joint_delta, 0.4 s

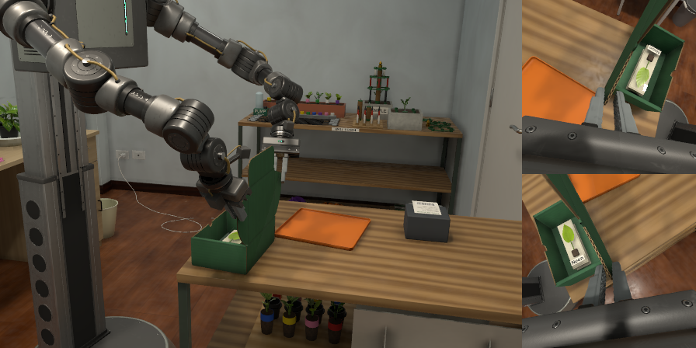R joints 60 15 -56 31 -70 2 9, 638 -152 937, 5 59 -80, 99 -13 -3, 12. L joints 55 33 -75 73 -48 -1 49, 596 162 936, 20 -56 -80, -92 -38 3, 16. Torso joints 928. Base. Camera 1174 -1114 1350, -43 86 -28, 89 45 2

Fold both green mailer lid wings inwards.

R503496496489499505496489 L500500500500499500500485 B500500500
